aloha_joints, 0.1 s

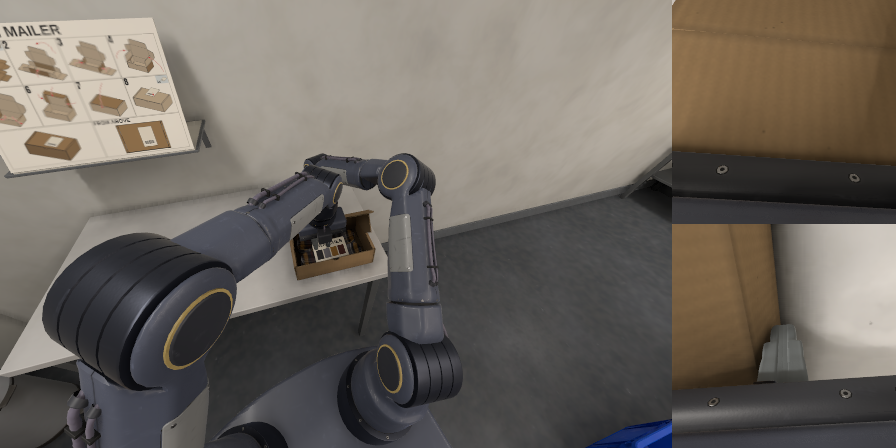R joints 15 53 23 65 -37 79 -64, 561 -249 40, -19 3 -98, 96 -18 -19, 0. L joints -64 50 -20 76 -3 64 39, 401 -171 165, 14 -3 -99, -19 -98 0, 22. Torso joints 414. Base. Camera 42 -36 666, 60 -30 -74, -45 -90 0
[-1.123, 0.873, -0.343, 1.335, -0.060, 1.117, 0.689, 0.20, 0.261, 0.932, 0.400, 1.138, -0.645, 1.386, -1.123, 0.00, 0.414, 0.000, 0.000, 0.000]

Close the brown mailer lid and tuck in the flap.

[-1.122, 0.892, -0.339, 1.390, -0.056, 1.057, 0.700, 0.20, 0.266, 0.925, 0.402, 1.155, -0.645, 1.366, -1.119, 0.03, 0.413, 0.000, 0.000, 0.000]
